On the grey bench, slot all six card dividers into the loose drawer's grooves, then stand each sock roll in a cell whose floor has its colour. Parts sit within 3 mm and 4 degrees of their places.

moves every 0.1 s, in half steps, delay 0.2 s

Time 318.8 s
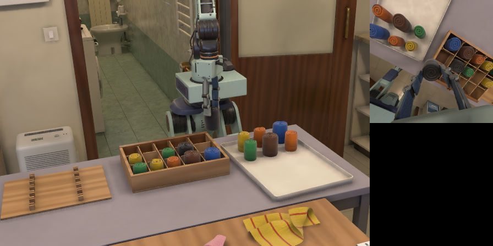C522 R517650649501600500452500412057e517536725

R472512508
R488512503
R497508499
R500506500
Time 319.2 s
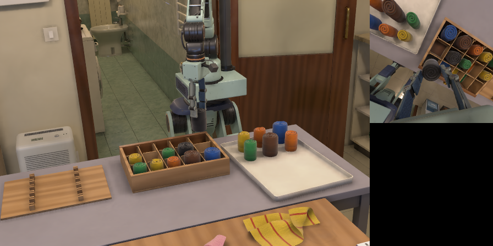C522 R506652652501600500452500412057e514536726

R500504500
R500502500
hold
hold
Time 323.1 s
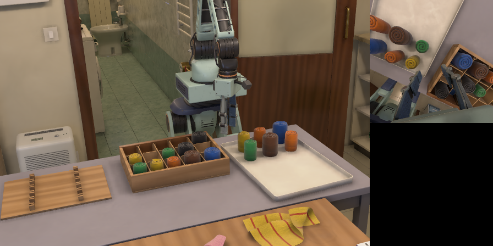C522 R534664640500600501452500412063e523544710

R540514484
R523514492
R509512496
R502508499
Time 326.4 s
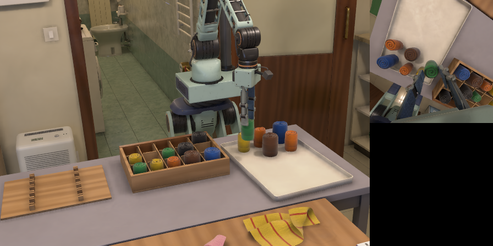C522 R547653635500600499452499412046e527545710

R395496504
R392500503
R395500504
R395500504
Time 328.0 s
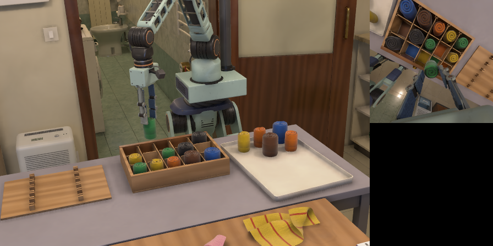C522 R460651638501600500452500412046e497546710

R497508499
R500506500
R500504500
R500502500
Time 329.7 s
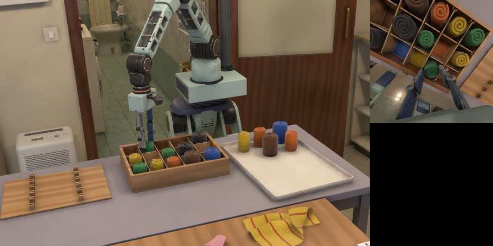C522 R458674638501600499452500412046e492554702

R500506500
hold
hold
R499500498
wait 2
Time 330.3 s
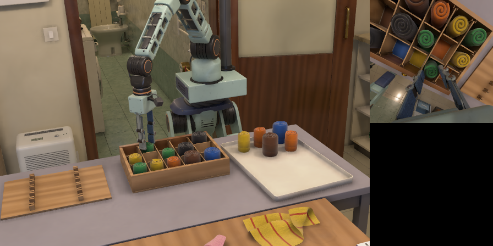C522 R458675638501600499452500412046e491555701

hold
R501500502500500500511
hold
R500500500
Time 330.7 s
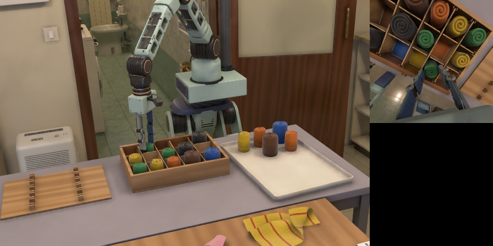C522 R458675638501600499452500412046e491555701

hold
hold
R500492500
R501480502500500500517
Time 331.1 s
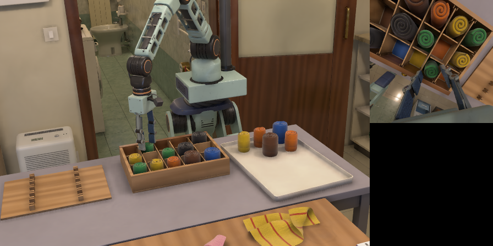C522 R458675638501600499452500412057e491555701

R510464501
R525452503
R556460502
R585476502
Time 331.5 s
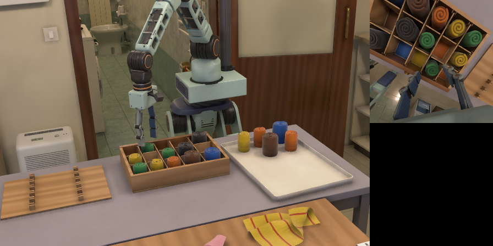C522 R460669638501600499452500412074e493553703

R605490504
R609496503
R612500504
R612500504
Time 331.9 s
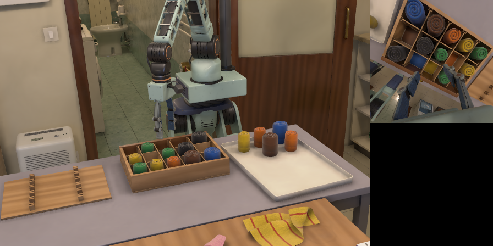C522 R478665639500600499452499412074e501547708

R609500503
R609500503
R609500503
R610500505
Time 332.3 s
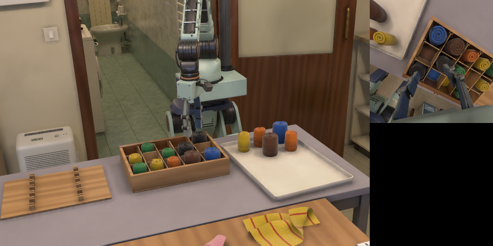C522 R500664640500600499452499412074e511544710

R609500503500500500500
R609500503
R609500503
R610500505
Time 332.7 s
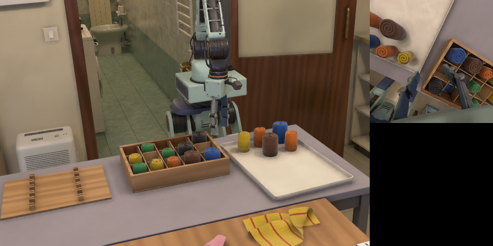C522 R527664641500600499452499412074e519543711

R610500505502500499500
R609500503
R602504503
R590506504
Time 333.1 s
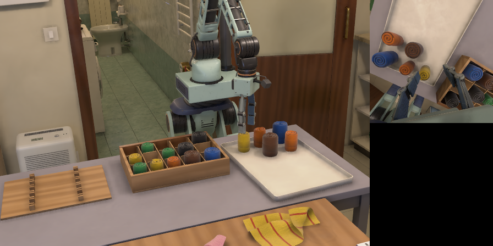C522 R551664641500600500452500412074e528544710

R569510503
R542514502
R519514500
R504510500
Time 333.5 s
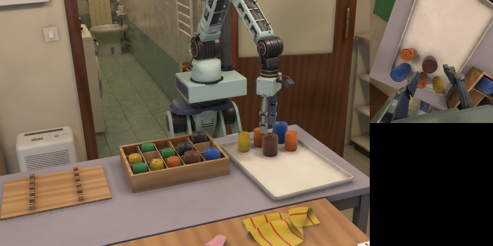C522 R568666642500600500452500412074e536547708

R500508500
hold
R500504500
hold
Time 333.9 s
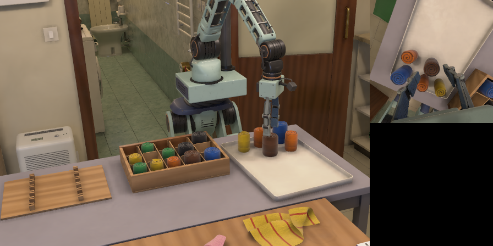C522 R570668642500600500452500412074e538549706

hold
hold
R497512499
R497524499
R497528499
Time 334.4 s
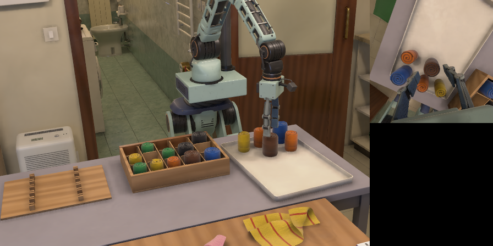C522 R570669642500600500452500412074e538549706

R500524500
R500516500
R500510500
R500506500
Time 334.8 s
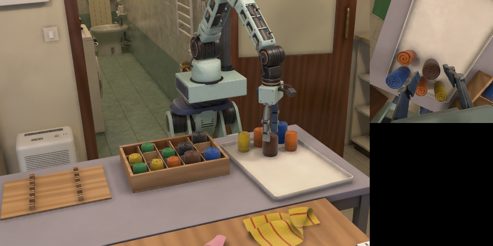C522 R569674642500600500452500412074e538551704

R500504500
hold
hold
R500500500500500500478
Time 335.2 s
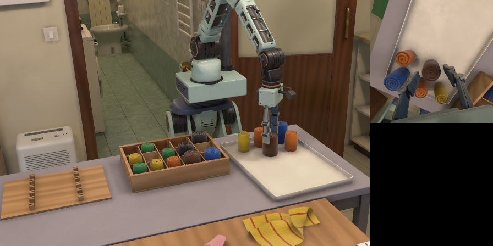C522 R569676642500600500452500412074e539551703

hold
hold
hold
hold
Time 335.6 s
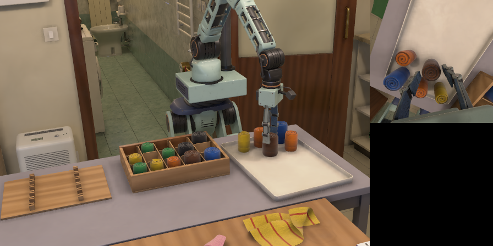C522 R569676642500600500452500412062e539551703

hold
R500498500
R500486500
R502468499
R502442499
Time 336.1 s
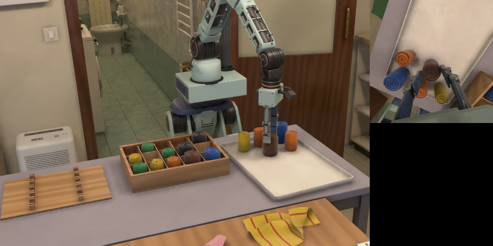C522 R569675642500600500452500412057e539551703

R497420499
R487410499
R473418496
R447438491
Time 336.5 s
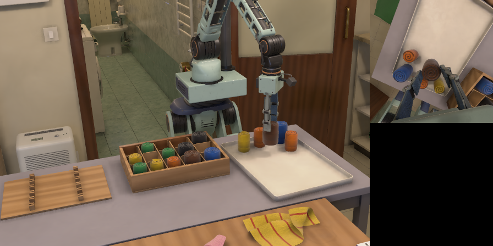C522 R569664642500600500452500412057e537547708

R420464490
R401484488
R397496488
R393500486500500500500
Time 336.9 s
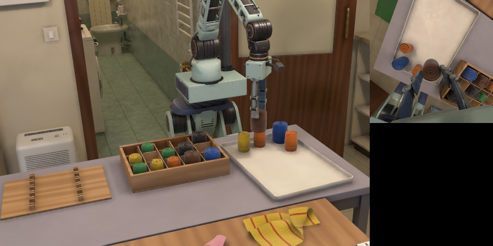C522 R556650640500600500452500412057e530542714

R393502488
R393500488
R397500488
R407502489
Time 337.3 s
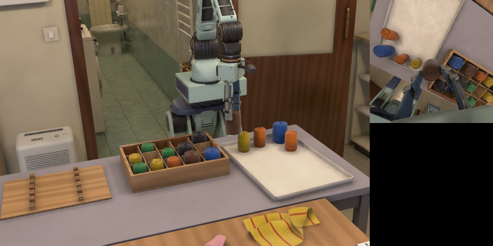C522 R532650638501600500452500412057e523541715

R420506490
R445510493
R469512496
R487510499
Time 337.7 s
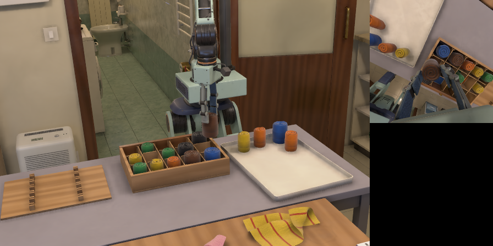C522 R513651635501600500452501412057e516542714

R497508499
R500506500
R500504500
R500502500
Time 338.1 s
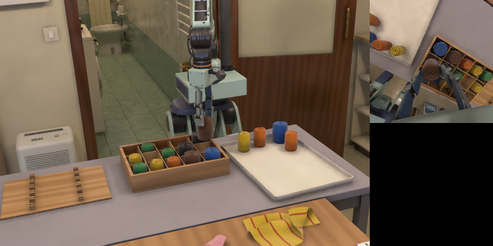C522 R511653635500600500452500412057e515542712

hold
hold
R500514500
R497530499
R497550499
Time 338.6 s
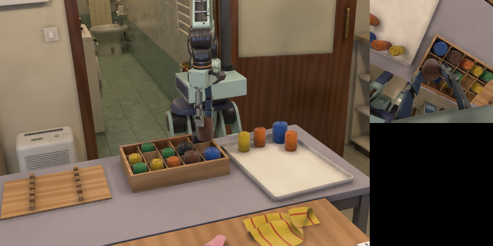C522 R510653635500600500452500412057e515543712

R499564498
R501566502
R501560502
R500544500
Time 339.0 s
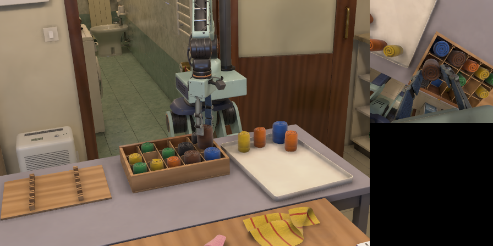C522 R510663635501600500452500412057e514545707

R500532500
R500518500
R500510500
R500506500
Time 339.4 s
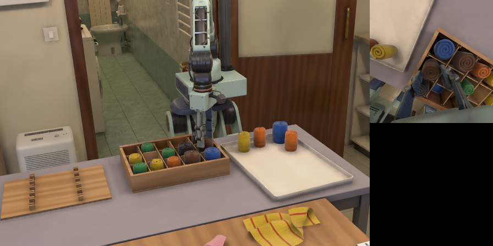C522 R510674635501600500452500412057e514549702

R500504500
hold
hold
R500500500
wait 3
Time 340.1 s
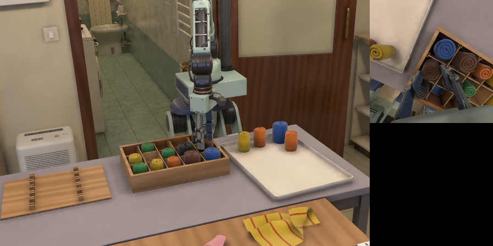C522 R510675635500600500452500412057e514549702

R500500500500500500511
hold
hold
hold
R500496500
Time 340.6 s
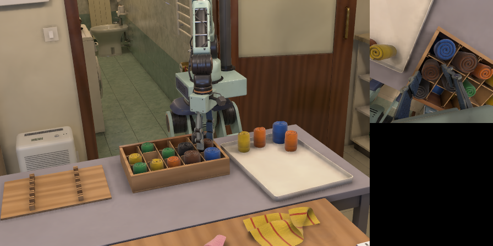C522 R510675635500600500452500412068e514549702

R500484500
R504470500500500500495
R516456502
R537452505
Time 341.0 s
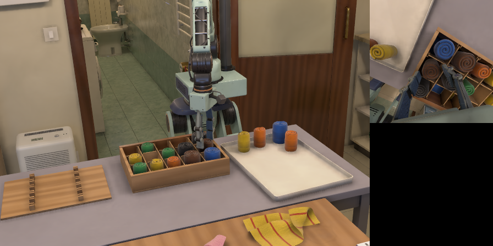C522 R510673635500600500452500412068e514549702

R565464513
R590480518
R600494519
R602500518
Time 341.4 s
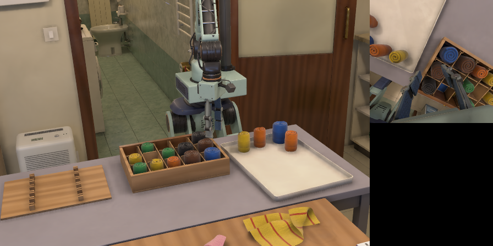C522 R518665636501600500452500412063e517545708

R603502519
R603500519
R603500519
R603500519
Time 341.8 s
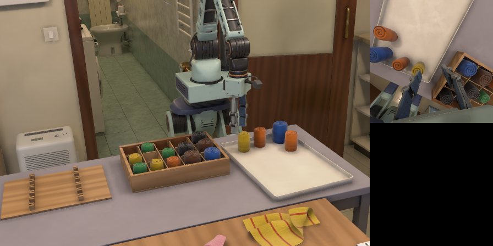C522 R543664641500600500452500412063e526544710

R603500519
R603500519
R606500520
R597502518
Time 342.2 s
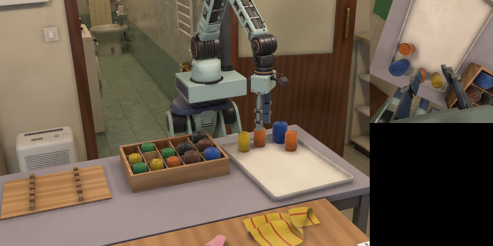C522 R566664645500600500452500412063e534545710

R586506516
R565510513
R540512507
R522514505
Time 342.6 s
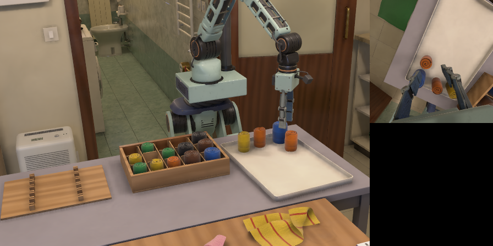C522 R586665649500600500452500412063e543548709

R508512502
R500508500
R500506500
hold
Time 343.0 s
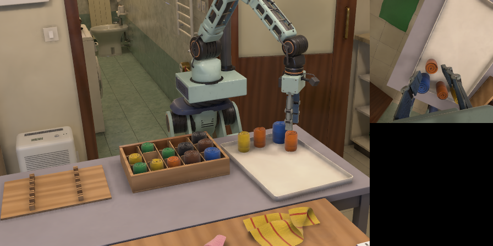C522 R590667649500600500452500412063e546550708

hold
hold
R499514498
R499526498
R500532500
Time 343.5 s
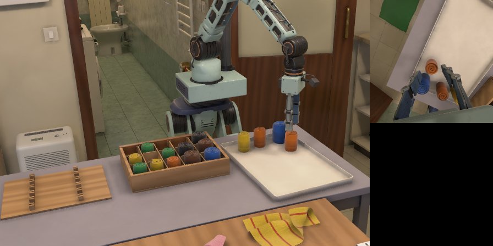C522 R590668649500600500452500412063e546550708

R500526500
R500518500
R500512500
R500508500
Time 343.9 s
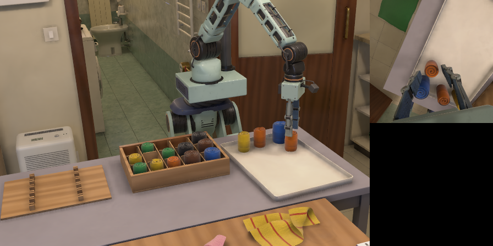C522 R590674649500600500452500412063e548553706

hold
R500502500
R500500500500500500478
hold
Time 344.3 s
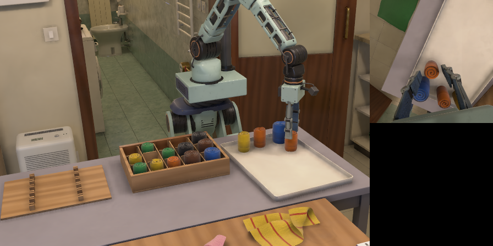C522 R590676649500600500452500412063e548553705

hold
R500500500
hold
hold
